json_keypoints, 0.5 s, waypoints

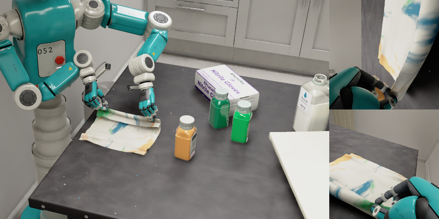R 261 104 45, 43 49 -76, 69 -72 -7, 0, tips 10 25 81, 11 35 82, 4 29 44, -7 28 40, -14 27 36. L 376 209 44, 32 39 -86, -69 72 7, 0, tips 10 -25 81, 11 -35 82, 5 -29 44, -6 -27 40, -14 -26 36. Camera 1472 -399 888, -72 43 -54, 49 87 3
{"right": {"points": [209.6, 45.5, 136.1, 254.0, 111.0, 45.3, 267.9, 96.6, 43.9], "thumb": [10.4, 25.3, 81.2], "index": [10.9, 35.1, 81.9], "middle": [4.2, 28.6, 44.1], "ring": [-6.6, 27.6, 39.7], "little": [-14.4, 26.9, 35.7]}, "left": {"points": [337.9, 161.4, 147.6, 369.5, 215.9, 44.9, 383.4, 201.5, 43.5], "thumb": [10.2, -25.3, 80.8], "index": [10.9, -35.3, 81.6], "middle": [4.5, -29.2, 44.3], "ring": [-6.1, -26.8, 40.0], "little": [-14.0, -26.2, 36.3]}}

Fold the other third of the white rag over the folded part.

{"right": {"points": [228.0, 26.0, 137.2, 272.2, 90.7, 45.8, 286.0, 76.4, 44.5], "thumb": [10.6, 28.0, 80.0], "index": [12.0, 32.2, 80.8], "ring": [-6.7, 26.8, 39.7], "little": [-14.1, 26.0, 36.2]}, "left": {"points": [355.7, 143.1, 149.0, 387.2, 196.8, 46.0, 401.0, 182.4, 44.7], "thumb": [10.3, -28.1, 79.8], "index": [11.2, -33.7, 80.6], "middle": [4.5, -29.2, 44.2], "ring": [-6.1, -26.9, 39.8], "little": [-13.7, -26.2, 36.9]}}
